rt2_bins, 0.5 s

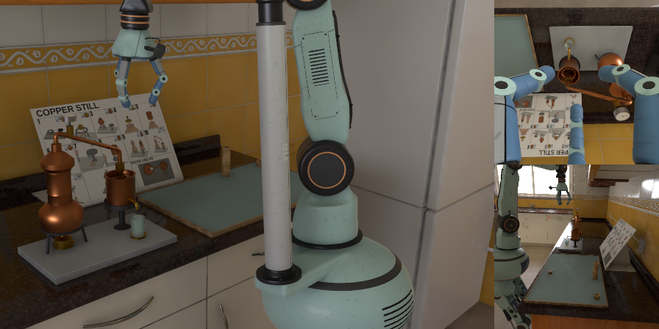R 313 262 373, 4 2 -100, 51 86 3, 60, tips 0 -38 147, 33 19 147, -33 19 146. Base. Camera -725 958 630, 67 -68 -31, -70 -71 3

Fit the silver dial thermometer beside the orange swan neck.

1 128 128 128 128 128 128 148 128 128 128 128 128 128 128 128 128 128 128 128
